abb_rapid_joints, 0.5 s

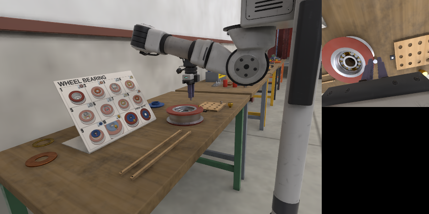R joints -10 108 96 110 76 78 -97, 580 -332 109, 2 -1 -100, 0 -100 1, 13. Torso joints 624. Base. Camera 127 597 324, 56 -79 -25, -82 -56 -7
MoveAbsJ [-10.4,108.3,95.9,109.6,75.6,77.9,-97.3], vmax, fine, tool0;
g_MoveTo 12.9;
Set_torso [623.7];
Set_base [0.0,0.0,0.0];

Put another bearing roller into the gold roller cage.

MoveAbsJ [-26.2,108.0,96.3,118.4,77.5,76.0,-90.1], vmax, fine, tool0;
g_MoveTo 9.7;
Set_base [0.0,-0.2,0.0];
